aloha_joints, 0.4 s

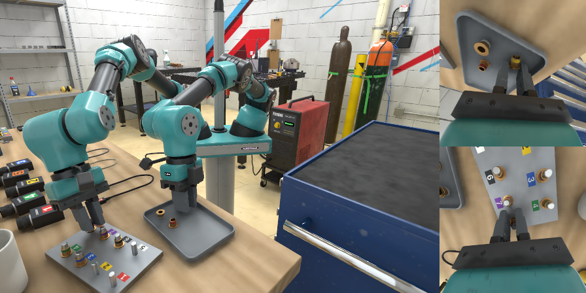R joints 10 53 58 -3 54 125, 803 -407 918, 25 25 -93, 69 -72 0, 14. L joints -36 77 46 -27 63 97, 753 -215 905, 20 3 -98, -74 66 -13, 19. Camera 1264 -222 1250, -92 16 -37, 17 99 0
[-0.632, 1.340, 0.803, -0.477, 1.104, 1.688, 0.20, 0.173, 0.918, 1.010, -0.053, 0.946, 2.182, 0.14]

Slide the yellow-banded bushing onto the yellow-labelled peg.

[-0.634, 1.336, 0.799, -0.475, 1.113, 1.686, 0.00, 0.172, 0.915, 1.009, -0.053, 0.949, 2.183, 0.26]
